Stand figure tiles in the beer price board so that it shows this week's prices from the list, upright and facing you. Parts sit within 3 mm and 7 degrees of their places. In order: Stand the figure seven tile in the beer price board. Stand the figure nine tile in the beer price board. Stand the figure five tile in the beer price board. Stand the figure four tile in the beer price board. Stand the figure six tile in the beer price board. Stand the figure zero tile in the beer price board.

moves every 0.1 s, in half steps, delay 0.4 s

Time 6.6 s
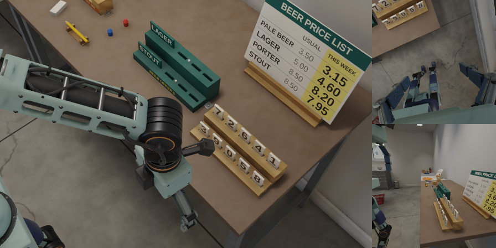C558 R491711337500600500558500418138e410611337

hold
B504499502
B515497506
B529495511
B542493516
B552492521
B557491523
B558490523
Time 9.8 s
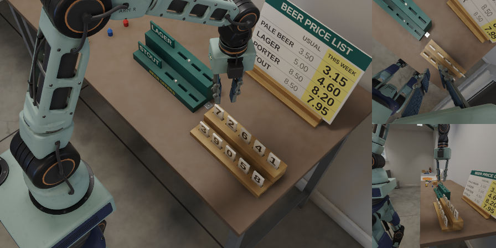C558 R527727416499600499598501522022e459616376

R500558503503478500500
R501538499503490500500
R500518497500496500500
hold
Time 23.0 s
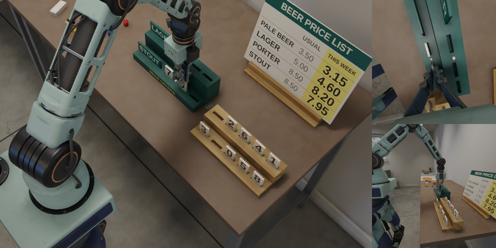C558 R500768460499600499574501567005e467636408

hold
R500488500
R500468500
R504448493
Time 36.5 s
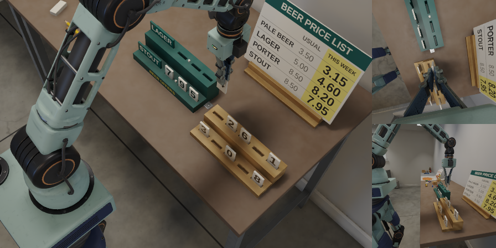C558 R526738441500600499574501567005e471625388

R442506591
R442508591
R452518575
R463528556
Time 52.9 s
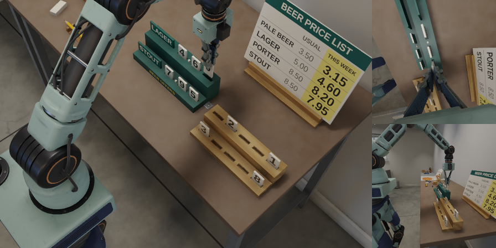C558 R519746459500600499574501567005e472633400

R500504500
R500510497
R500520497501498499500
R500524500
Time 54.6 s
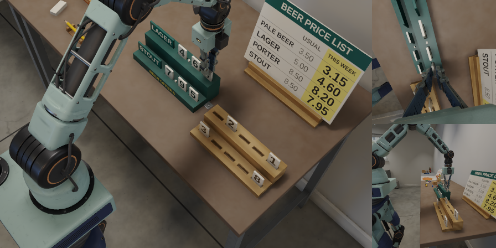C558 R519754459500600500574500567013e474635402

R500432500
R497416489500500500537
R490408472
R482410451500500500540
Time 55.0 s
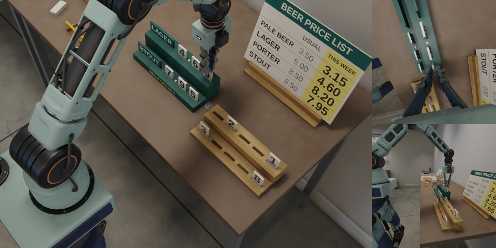C558 R519750459500600500574500567013e473634401

R477418433500500500540
R475436426499500501540
R475452429499500501540
R478468440
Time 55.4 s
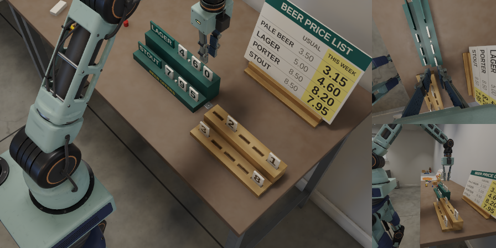C558 R517732455501600500574499568029e468627394

R485478457
R492488476
R498496490
hold
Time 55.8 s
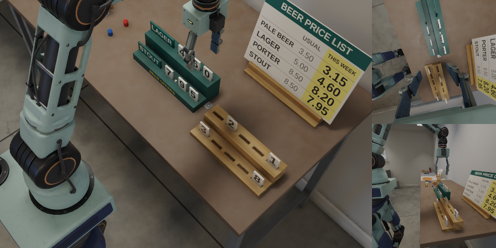C558 R512719439501600501574499568085e458617381

R500502500
hold
hold
hold
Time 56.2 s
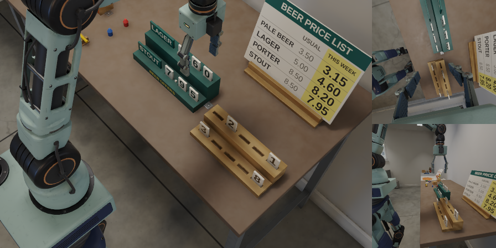C558 R510716435500600500574500568090e454614376

hold
hold
hold
hold
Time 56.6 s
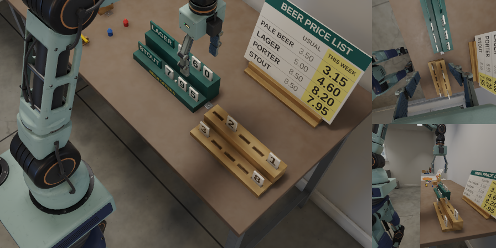C558 R510716435500600500574500568090e454614376

hold
hold
hold
hold
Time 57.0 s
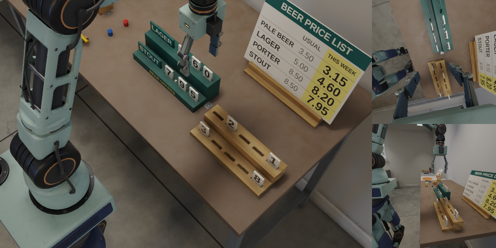C558 R510716435500600500574500568090e454614376

done
